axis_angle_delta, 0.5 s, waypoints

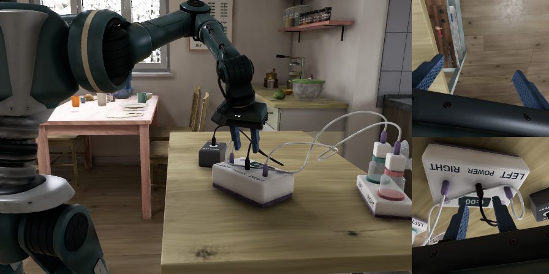R 171 -525 133, 38 -10 -92, 29 96 1, 38. L 414 -49 250, 0 0 -100, 0 100 0, 110. Base. Camera -712 -595 374, 95 19 -24, 20 -98 1

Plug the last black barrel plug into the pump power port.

right position: -3.6 1.1 7.6; rotation: -0.47 0.55 0.68 0.2; gripper: 6.1
left position: 0.0 0.0 0.0; rotation: 0.17 -0.93 -0.33 0.1
base: 0.0 0.0 0.0
